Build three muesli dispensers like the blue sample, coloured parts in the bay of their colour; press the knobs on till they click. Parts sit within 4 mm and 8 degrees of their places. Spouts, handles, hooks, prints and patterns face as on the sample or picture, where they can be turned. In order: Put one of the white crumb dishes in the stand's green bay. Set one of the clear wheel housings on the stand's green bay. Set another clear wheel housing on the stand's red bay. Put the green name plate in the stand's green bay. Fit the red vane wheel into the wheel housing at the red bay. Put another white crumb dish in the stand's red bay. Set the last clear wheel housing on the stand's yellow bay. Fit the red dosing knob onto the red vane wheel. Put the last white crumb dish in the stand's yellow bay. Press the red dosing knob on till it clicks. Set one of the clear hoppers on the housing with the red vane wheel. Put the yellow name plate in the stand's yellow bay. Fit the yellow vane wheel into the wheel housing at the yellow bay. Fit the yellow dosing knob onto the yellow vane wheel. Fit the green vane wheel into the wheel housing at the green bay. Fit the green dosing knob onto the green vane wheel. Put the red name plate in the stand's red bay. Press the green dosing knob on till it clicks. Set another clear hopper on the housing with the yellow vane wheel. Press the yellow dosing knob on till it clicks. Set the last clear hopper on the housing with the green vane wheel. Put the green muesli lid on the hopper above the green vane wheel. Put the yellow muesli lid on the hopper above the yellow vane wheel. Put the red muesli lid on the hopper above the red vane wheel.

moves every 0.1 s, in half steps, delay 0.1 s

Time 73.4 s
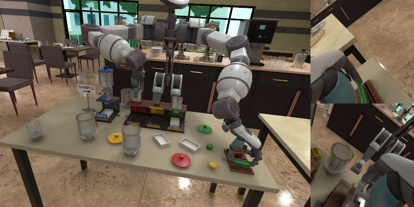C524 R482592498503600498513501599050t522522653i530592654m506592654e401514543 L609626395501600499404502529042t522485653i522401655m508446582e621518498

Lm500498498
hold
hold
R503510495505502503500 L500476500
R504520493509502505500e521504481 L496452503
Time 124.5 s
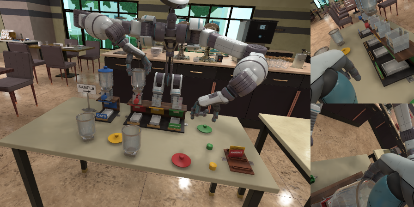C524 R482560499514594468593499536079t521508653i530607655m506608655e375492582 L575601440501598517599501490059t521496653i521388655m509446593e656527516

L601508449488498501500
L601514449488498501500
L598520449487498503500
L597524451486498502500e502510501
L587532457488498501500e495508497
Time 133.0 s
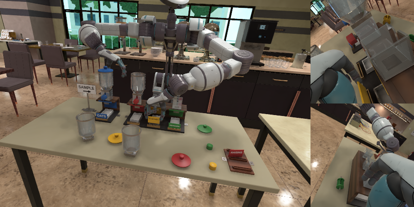C524 R442576532515599500590486459101t521497653i530619654m506619655e364507640 L510619470498600500599502485042t521484653i521400655m509444578e635537507

R475608518517534502500
R475608518517534502500
R477606518516532504500 L500500500
R481598515514528503500
R485588512512524504500
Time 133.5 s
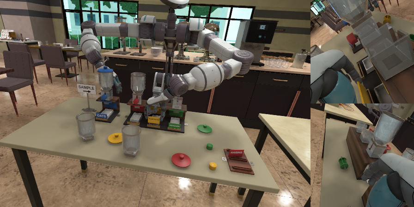C524 R436604537516598511574496432102t521497653i530619654m506619655e365509642 L510619470498600500599502484042t521484653i521400655m509444578e635537507

R493574510505516503500
R498558508
R500534504499502502500
hold
Rm499501500
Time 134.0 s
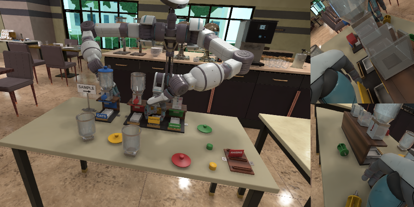C524 R434619539516598514567499425102t521497653i530619654m506619655e364511638 L510619470498600500599502484042t521484653i521400655m509444578e635537507

hold
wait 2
R501514498502500501500m499501499 L503502499501500507500
R503530499504498502500 L505504498503500515500e519518515
R504542500 L508508497504500518500
R504542500t500501500i500497500m500498500 L509508496504500518500
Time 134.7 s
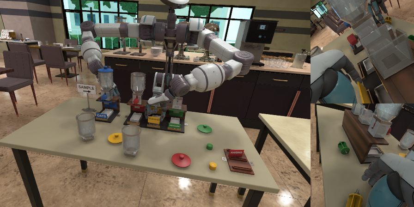C524 R434622540515598514567500426102t521497653i530619654m506619654e364511636 L510619470493600501599507484042t521484653i521400655m509444578e637539509

R502540501t500505500i500494500m500495500 L505510498503500513500
R504530502t500508500i500491500m500491500 L502512501
R501518503t500510500i500490500m500490500
Rt500510500i500494500m500489500 L500504500
Rt500504500i500494500m500495500
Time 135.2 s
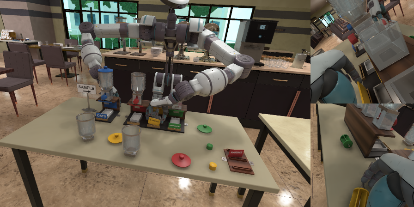C524 R435630540515598515567501426085t521505653i530610654m506610654e364513631 L511622469485599503598516485042t521484653i521400655m509444578e640544512

Rt500499500i500499500m500500501 L500500500
Rt501505500i500494500m501500500
Rt501513500i500491500m500497499
Rt501519499i500487500m500495499
hold
Rt501519499i499484500m500495500
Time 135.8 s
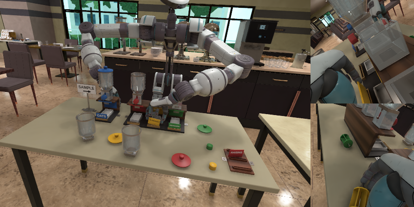C524 R435630540515598515567501426076t521509653i530608654m506603654e364513631 L511622469485599503598516485042t521484653i521400655m509444578e640544512

Rt502518499i499483499
hold
L503502499
L505504498499500497500
L500508500498500490500
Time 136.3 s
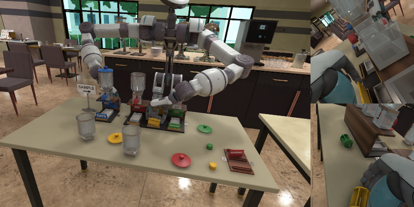C524 R435630540515598515567501426073t520510653i530608654m506598654e364513631 L511622469485599503598515485042t521484653i521400655m509444578e640544512

L493508501498500486500
L490510502498500483500
R500500500 L490512502498500483500
L493510501497500487500
L497508501
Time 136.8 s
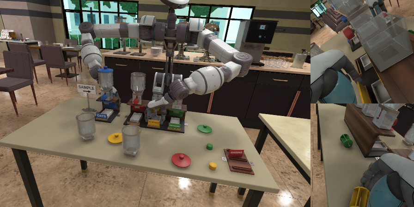C524 R435630540515598515567501426073t520510653i530608654m506598654e364513631 L510625469497600501599503484042t521484653i521400655m509444578e635541508

hold
hold
hold
hold
R498476504 Lt501486499i502514499e499492497
R500450509 L500502500t500495500i500505500
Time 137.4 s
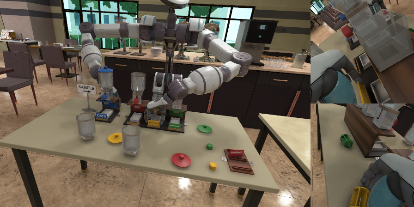C524 R435630540515598515567501426073t520510653i530608654m506598654e364513631 L510625469498600501599502484042t521484653i521400655m509444578e634540507

R506426505500504500500t504518499 Lt500501500i500499500
R513416500499506502500 L501500503
R522402491501512503500 Li500499500
R529394483500514504500 Lt500501500
R533390479500516504500 Lt500503500i500497500
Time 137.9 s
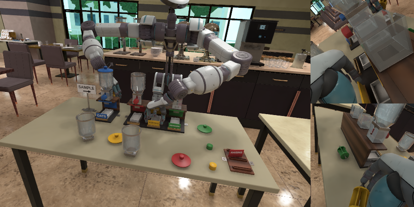C524 R437611540514598514564502423073t522510653i530608654m506598654e365510642 L510625470498600501599502484045t521486653i521398655m509444578e634539507

R533388479500518504500 Lt500507500i500494500m500501504
R535390480500518504500 L500498500t500509500i500491500m500501507
R536390478500518504500 Lm500499509
R537392476500518504500 Lm500500508
R538392475500518504500t501518499 L500496500m500500507
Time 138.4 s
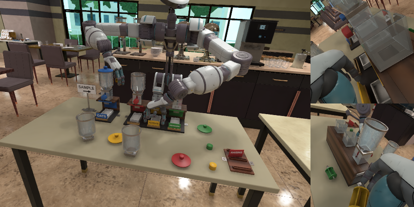C524 R446583535512599511551504414073t522510653i530608654m506598654e365508645 L510625470498600501599502484058t521495653i521389655m509445585e634539507

R544396471498518504500 L501478498498500499500
R551400468497520505500 L503460495498498499500
R560410461497522505500e497468406 L520456479493494496500m500500501
R571422454499522506500e503458380 L539466459488488494500
R586434443499522506500e509446356 L555478441482480491500
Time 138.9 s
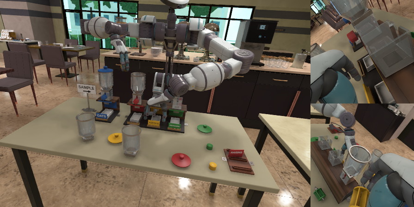C524 R458557527509599508535504406073t522510653i530608654m506598654e364504631 L511619468500600498599500486059t521496653i521388655m509445592e636535507

R596452437497522505500e523444343 L565490430479476489500t500499500i500501500
R596476437498520504500e539448342 L571498424477476488500t500495500i500505500
R597486438498520504500 L569496423476476490500t500492500i500508500
R597494438498520504500 L568498425473476491500t500490500i500510500
R598502436495520504500e574466347 L571502424472476492500t500489500i500511500e529486513
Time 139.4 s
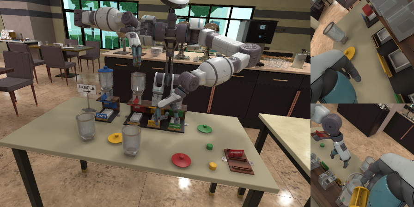C524 R481546512506600506516505401073t522510653i530608654m506598654e371490591 L528615449511598481599491507053t521492653i521393655m509445592e644527509

R598510436495520504500e581470355 L572502422472478492500t500490500i501510500
R597520438495520504500e591480363 L572502422472478492500t500492500i500505500
R589542445495522504500e595498373 L571502424471478494500t500498500i500503500
R577564452495524504500e592514388 L568502425469478495500t500503500i500501500
R550590469496522503500e573538416 L571504424469478495500t501498499i501506499
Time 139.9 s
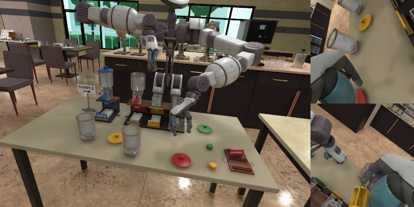C524 R505550495503600502497502400073t522510653i530608654m506598654e393484554 L547615429522590463595489529034t521479653i521405655m509445592e650525512

R523606485496520503500e550552443 L569502423469478495500t500499500i500501500
R505608498496518503500e531558462 L568506425470480498500t500497500i500503500
R498598504496514503500e524558472 L565508426470482498500t500499500i500498500
R498582504497510501500e514550482 L563512431471484499500
R499566502e510540489 L554522443476488499500i500498500
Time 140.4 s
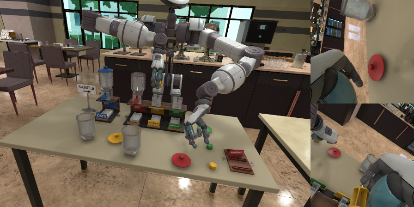C524 R512574491501600499479499402073t522510653i530608654m506598654e406496539 L565616408533578446588497548031t522478653i522408654m509445592e654533516

R500534500 L538530457483492498500
L521538473491496500500
L509528487
L505512496
hold
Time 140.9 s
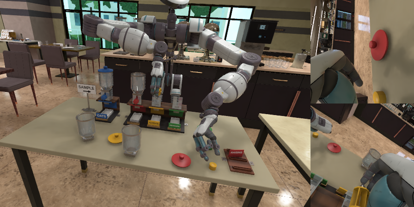C524 R512583491500600498477499403073t522510653i530608654m506598654e407502537 L574622398537571440584502554032t522478653i522406654m509445592e653542518

R500500500
hold
hold
hold
hold
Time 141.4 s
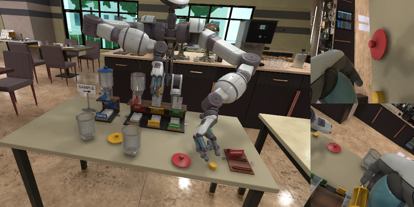C524 R512583491501600498477499403073t522510653i530608654m506598654e407502537 L574623398537571439584503554032t522478653i522406654m509445592e653542519

hold
hold
hold
hold
hold
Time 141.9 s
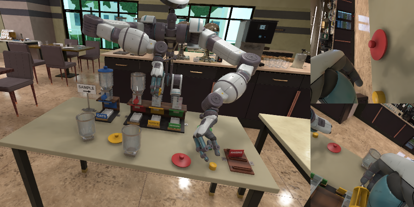C524 R512583491501600498477499403073t522510653i530608654m506598654e407502537 L574623398537571439584503554032t522478653i522406654m509445592e653542518

R498506499507504499500 L502514496
R496512495517508498500 L504528493
R497520492520506497500 L507542490
R497520492520502497500 L506542488t500499500i500501500
R497514492 L508536488t500495500i500504500
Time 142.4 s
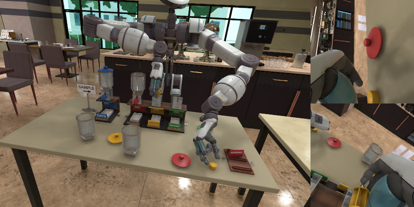C524 R512585491502600507474508404073t522510653i530608654m506598654e408503537 L575628397537571440584503554032t522478653i522406654m509445592e651545518

R498506495503500499500 L506526492t500492500i501508500
R501508503487500503500 L503512495t500490500i501510500
R502512510478500504500e504510497 Lt499490500i501511500
R502520510478500504500e507512495 Lt500491500i501510500
R501526507483500502500e507516495 Lt501500500i500501500
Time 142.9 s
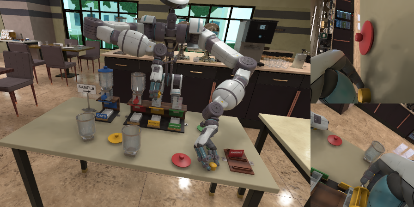C524 R512589490501600505474505404073t522510653i530608654m506598654e408505537 L576634395537571440584503554016t521467653i523417655m509445592e649548518

R502532505 Lt501495498i501505498m500500498
R501532503 Lt502489497i502511497m500501496
R500530500 L500500500t501492498i501507498
R500528500 Lt501491498i501508498m500500496
R500522500 Li501508498m500500496
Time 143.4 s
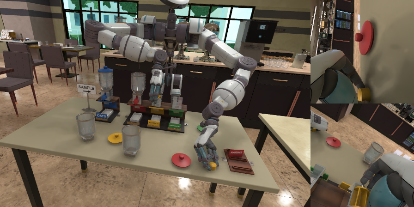C524 R512596491500600498474498404073t522510653i530608654m506598654e409510536 L576634395537571440584503554013t521466653i523420654m509446589e649548518

R500516500 Lt501490498i501509498m500500496
Lm500500496
Li501510498m500500496
R498504499 Lt501490498m500500496
Re504496497 Lt501489498m500500497
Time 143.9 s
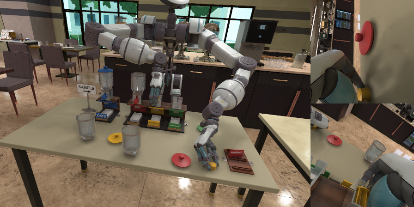C524 R512599491500600498474498404073t521510653i530608654m506598654e409512536 L576633395537571439584503554013t521465653i523419654m509446583e649548518

Li501511497m500499498
Li502511497m500499498
Lt502488497m500499499
R500500500
hold
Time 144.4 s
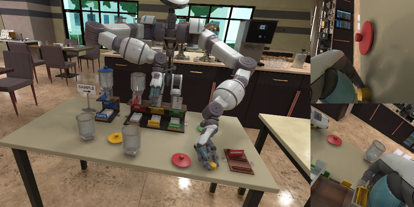C524 R512599491500600498474498404073t521510653i530608654m506598654e410511536 L576634395537571439584503554013t521466653i523420654m509445579e649548518

Li501511497
hold
R500500500
hold
hold
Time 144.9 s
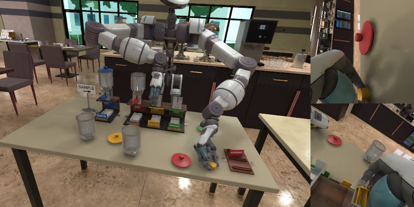C524 R512599491500600498474498404073t521510653i530608654m506598654e410511535 L576634395537571439584503554013t521465653i523420654m509445579e649548518

hold
R500502500t501515500i500486500 L500476500
R498504499t500506500i500494500 L496452503503502499500
Rt500499500i500501500 L480438517514504498500t502487497i502513497
Rm500501500 L460444538528506499500t502485496i502514496
Ri500501500m500502500 L447450551538508500500t502484496i502515496
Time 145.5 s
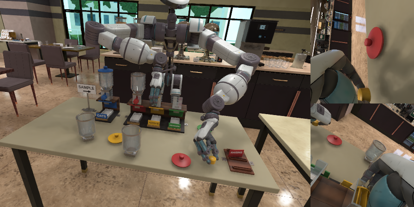C524 R512599491500600498474498404075t521509653i530610654m506598654e409511536 L573624397536574443585499552013t522465653i523420654m509445579e651542517

Rt500499500 L440460559547510500500e482432470
Rt500498500i500502500m500503500 L432464566553512502500e469452468
R500500500t500494500i500506500m500507500 L427468572556514504500
Rt500492500i500508500m500514500 L423468575558516505500
R500498500t500490500i500509500m500516501 L421468574557516507500
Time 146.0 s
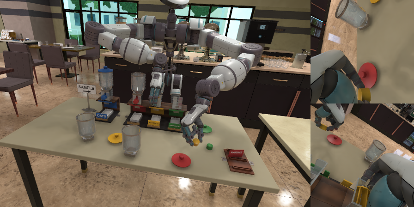C524 R512600491500600498474498404085t521504653i530615654m506604654e409512536 L557615415531592474590481539013t522465653i523420654m509445579e646527510

R500482500m500512500 L419470573558516510500
R500462500t500497500i500502500m500506500 L422472572557516511500
R498438504498496499500i499499500e486460509 L424472573556518513500e432514474
R496428512498490499500i499498500e478450516 L423474575556518513500e429520477
R491432522497474501500e462450534 L423474575557516516500e425528479
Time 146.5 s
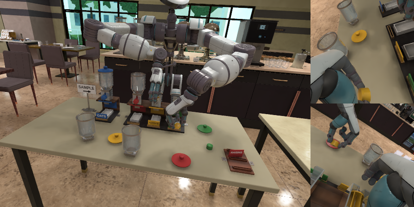C524 R512590491501600497475497403103t521496653i530621654m506619654e408508537 L537608436521596516596476513013t522465653i523420654m509445579e632527503

R484452535496458503500e444462552 L421476574556516518500e425538484
R479470541495450502500e432474566 L424476573553516519500e427542489
R479484545495446502500e430484574 L424482578553514520500e428548492
R480492544495446502500e433488578 L430484574550512521500e437548499
R480498544495446502500e436492580 L441490571544510518500
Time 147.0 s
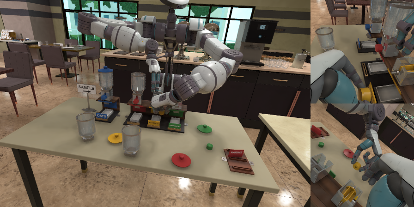C524 R507581501500600492515492401103t521496653i529620654m506619654e395498550 L517601457511582556599492492013t522465653i523420654m509445579e615536500

R480500544494446503500e442488578 L462498566531506514500
R480498544494444503500e448486579 L481506558519504507500
R481500546495444504500e454482575 L497510541
R481500546495446504500e462476570 L500506518504500502500
R480502544495446506500e469466560
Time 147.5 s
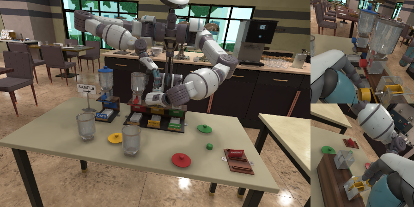C524 R502580512500599487560489420103t521496653i529620654m506619654e381495569 L510600471508571570599502486013t522465653i523420654m509445579e611544501

R478506543496446507500e478466552
R479512541496446507500e481480546
R480520539496446507500e482496540
R481544537495448509500e488516523
R484564530495450509500e495532504
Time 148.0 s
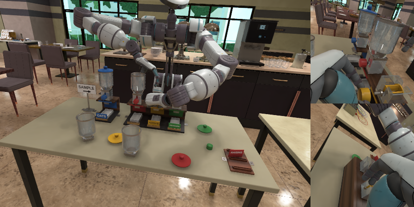C524 R497583522501598481590491458103t521496653i529620654m506619654e375490582 L510601471508571570599503487013t522465653i523420654m509445579e611545501

R491590522498460508500e497548487
R495600509499472506500
R499600502500482504500e509556469
R500594500499488502500e508568480 L500500500
R500580500499492502500e504574493
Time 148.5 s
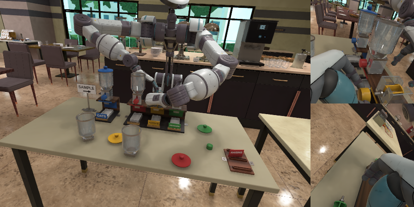C524 R496606526501598479599496485103t521496653i529620654m506619654e375501579 L510601471508571570599503487013t522465653i523420654m509445579e611545501

R499564497e504560497
R498544499
hold
hold
hold
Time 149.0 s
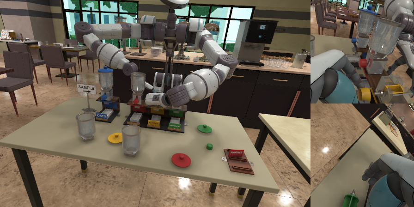C524 R495618526501598479599497488103t521496653i529620654m506619654e376514577 L510601471508571570599503487013t522465653i523420654m509445579e611544502

R500502500 L499500502
R499516497 L496504507507506499500
R497530496 L494508511515512497500
R498542495499500502500 L491512513520514497500
R498544495t500502500i500497500m500498500 L491510513518514496500
